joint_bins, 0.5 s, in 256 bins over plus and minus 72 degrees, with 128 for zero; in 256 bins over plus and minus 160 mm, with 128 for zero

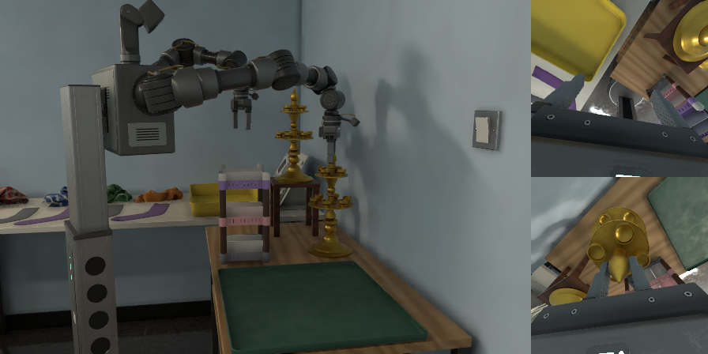R joints 104 13 -122 45 -79 30 168, 677 -277 345, 0 0 -100, -72 -69 0, 32. L joints 124 22 -125 84 -72 33 148, 587 243 439, 0 0 -100, 0 -100 0, 110. Torso joints 844. Base. Camera -355 -1553 545, 50 85 -16, 86 -51 0

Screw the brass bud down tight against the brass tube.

129 130 130 131 128 126 129 109 128 128 128 128 128 128 128 255 128 128 128 128
